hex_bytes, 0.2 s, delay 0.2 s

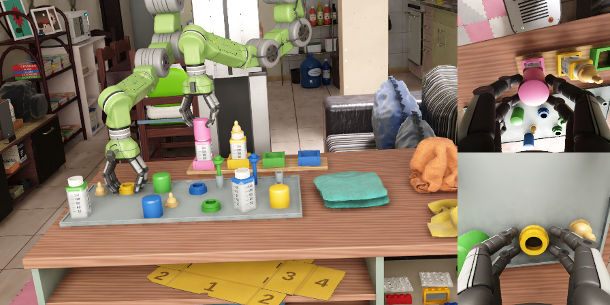R -343 571 1563, 0 100 0, -98 0 19, 49, tips 18 -32 147, 18 33 147, -18 34 147, -18 -33 147. L -121 437 1727, 0 100 -1, 96 0 -29, 35, tips 19 26 146, 18 -26 146, -18 -26 146, -18 26 146. Base. Camera 594, -2 30 95, 100 8 0

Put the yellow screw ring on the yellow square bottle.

800800800800800800D4880082F8008007DA8008007DC8008008248007CC92A6F881880A82E8AB7FA8218078007E88078007E1807800823801800800800
